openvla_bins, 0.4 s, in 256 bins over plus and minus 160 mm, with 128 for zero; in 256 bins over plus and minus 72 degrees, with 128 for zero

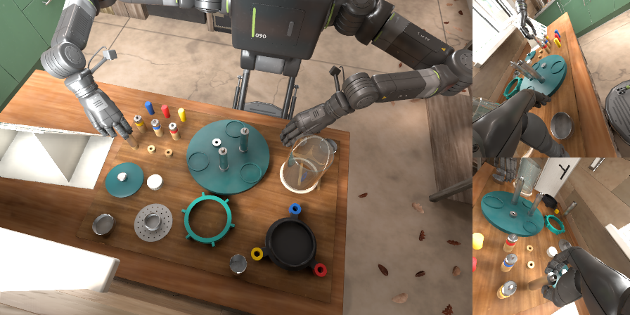R -336 -84 753, -1 45 89, 66 67 -33, 20, tips 15 27 124, 24 62 125, 7 62 125, -10 40 66, -21 39 60. L 208 -78 816, -1 45 89, 98 -17 10, 96, tips 15 12 123, 21 -106 124, 4 -106 125, -13 -107 122, -28 -104 102. Base. Camera 755, 1 -45 -89

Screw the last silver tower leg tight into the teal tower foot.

128 125 122 128 128 127 8 128 133 127 127 125 127 128 126 127 128 128 124 129 129 124 128 128 128 128 128 128 255 128 128 128 128 128 128 128 128 128 128 128 128 128 128 128 128 128 128
